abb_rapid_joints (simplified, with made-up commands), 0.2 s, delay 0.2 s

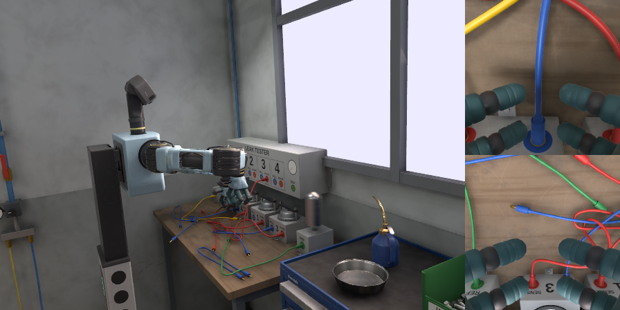R joints 88 59 -96 122 86 -85 -27, 398 -201 200, -1 0 -100, 1 100 0, 23, tips 18 -20 109, 19 20 109, -19 20 109, -19 -20 109. L joints 52 32 -65 71 59 -82 -55, 537 210 45, 1 0 -100, -1 100 0, 24, tips 19 20 109, 19 -20 109, -19 -20 109, -19 20 109. Torso joints 825. Base. Camera -234 -1498 674, 42 89 -17, 89 -44 -7
T_ROB_R: MoveAbsJ [88.3,59.2,-95.9,122.0,85.6,-84.5,-26.5], v10, fine, tool0;
T_ROB_R: g_MoveTo 23.2;
T_ROB_R: Set_thumb [18.5,-19.6,109.3];
T_ROB_R: Set_index [18.6,19.8,109.0];
T_ROB_R: Set_middle [-18.6,19.6,109.1];
T_ROB_R: Set_ring [-18.6,-19.6,108.9];
T_ROB_L: MoveAbsJ [52.0,32.0,-64.9,71.4,58.9,-82.2,-55.1], v10, fine, tool0;
T_ROB_L: g_MoveTo 24.0;
T_ROB_L: Set_thumb [18.6,20.1,109.2];
T_ROB_L: Set_index [18.6,-20.1,109.3];
T_ROB_L: Set_middle [-18.6,-20.4,108.9];
T_ROB_L: Set_ring [-18.6,20.1,109.1];
Set_torso [824.5];
Set_base [0.0,0.0,0.0];

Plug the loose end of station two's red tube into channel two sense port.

T_ROB_R: MoveAbsJ [88.2,59.1,-95.9,121.9,85.6,-84.5,-26.6], v10, fine, tool0;
T_ROB_R: g_MoveTo 23.0;
T_ROB_R: Set_thumb [18.5,-19.5,109.3];
T_ROB_R: Set_index [18.6,20.4,109.2];
T_ROB_R: Set_middle [-18.6,19.5,109.2];
T_ROB_R: Set_ring [-18.6,-20.1,109.0];
T_ROB_L: MoveAbsJ [45.4,47.5,-57.6,91.7,61.3,-87.7,-21.7], v500, fine, tool0;
T_ROB_L: g_MoveTo 23.6;
T_ROB_L: Set_thumb [18.6,20.0,109.1];
T_ROB_L: Set_index [18.6,-19.5,109.1];
T_ROB_L: Set_middle [-18.6,-20.3,108.6];
T_ROB_L: Set_ring [-18.6,19.7,108.9];
Set_base [0.1,0.0,0.0];
